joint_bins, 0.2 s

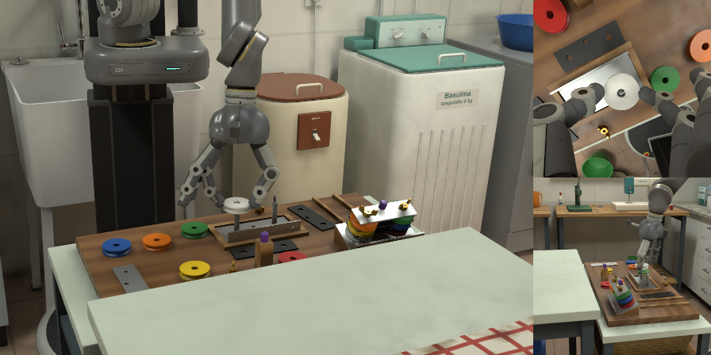R joints -47 43 -33 108 23 32 97, 606 161 902, 21 -7 -98, -33 -95 0, 45, tips 0 -36 175, 30 95 176, 0 32 178, -30 94 176. Torso joints 808. Camera 1827 -81 1439, -90 22 -37, 23 97 3

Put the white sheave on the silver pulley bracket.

134 136 136 127 137 117 126 51 128 126 129 128 128 128 128 130 129 128 128 128 128
